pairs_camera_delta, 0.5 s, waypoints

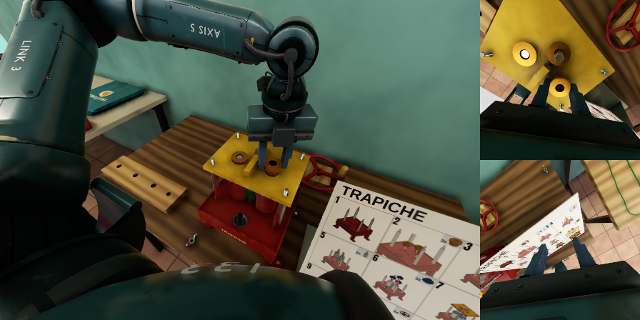R 448 124 141, 19 59 79, 65 52 -55, 50. L 70 4 374, 1 72 70, 100 -2 0, 37. Base. Head 29 44. Camera 539, 0 -72 -69

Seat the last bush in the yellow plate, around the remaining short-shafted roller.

R: position x=+0 y=+0 z=+0 | L: position x=+1 y=+4 z=+3 grip=-10 | base forward=+0 left=+0 turn_left=+0.0
